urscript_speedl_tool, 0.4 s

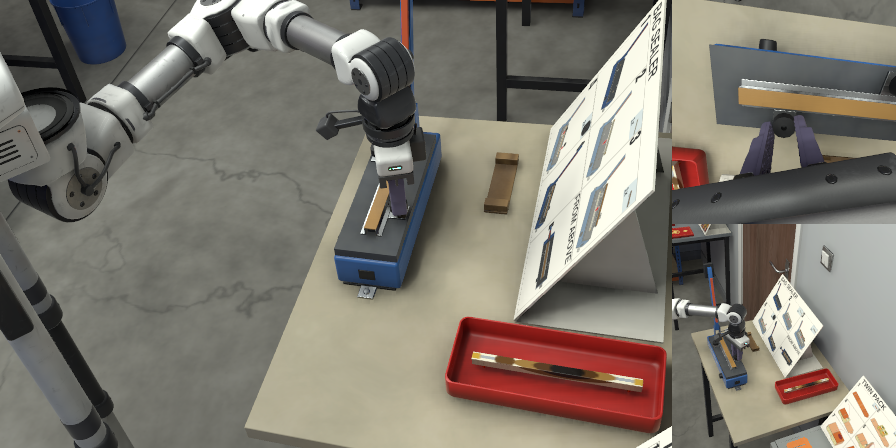R -26 842 916, 0 100 1, -5 0 100, 25. Base. Camera 941, -9 69 72, 99 14 0

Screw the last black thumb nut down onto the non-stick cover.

speedl(in_tool([0.000, 0.000, 0.000, 0.00, 0.00, 0.00]), a=5)
rq_move(169)
set_base([0.000, 0.000, 0.000])
